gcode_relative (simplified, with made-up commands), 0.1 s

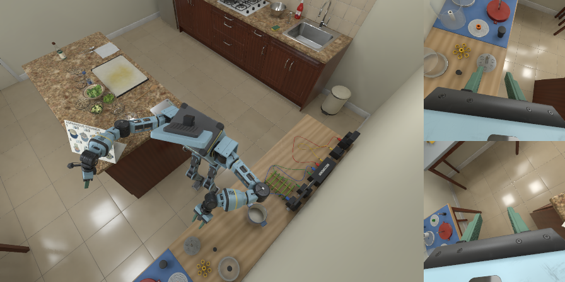R 706 -319 452, 56 -12 -82, -43 -89 -16, 57. L 488 346 283, 62 -8 -78, -14 -99 -1, 48. Base. Camera 611 576 1643, -42 -31 -85, -58 81 -2

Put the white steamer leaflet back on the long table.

M100 (base) 2.2 0.2 -1.0
